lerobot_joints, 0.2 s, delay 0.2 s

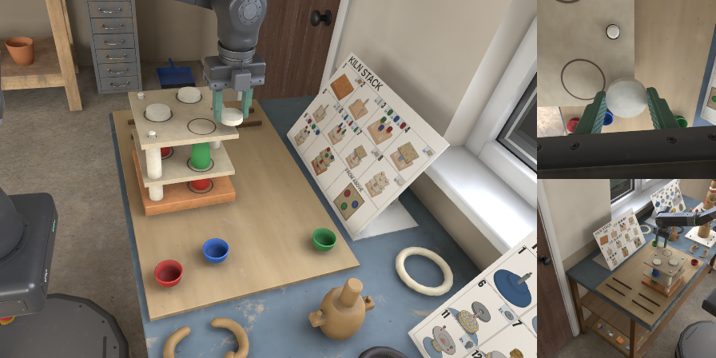R joints -19 29 78 0 73 99, 553 100 247, 0 0 -100, 99 17 0, 49. Torso joints 445. Base. Camera 386 -615 724, 27 70 -66, 96 -25 13
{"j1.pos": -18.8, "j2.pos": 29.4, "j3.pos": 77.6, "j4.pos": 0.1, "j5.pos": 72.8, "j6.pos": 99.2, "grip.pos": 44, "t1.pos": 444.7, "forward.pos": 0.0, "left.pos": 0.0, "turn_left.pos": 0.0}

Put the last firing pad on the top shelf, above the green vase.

{"j1.pos": -21.8, "j2.pos": 23.6, "j3.pos": 87.4, "j4.pos": 0.2, "j5.pos": 69.1, "j6.pos": 102.2, "grip.pos": 40, "t1.pos": 444.7, "forward.pos": 0.0, "left.pos": 0.0, "turn_left.pos": 0.0}
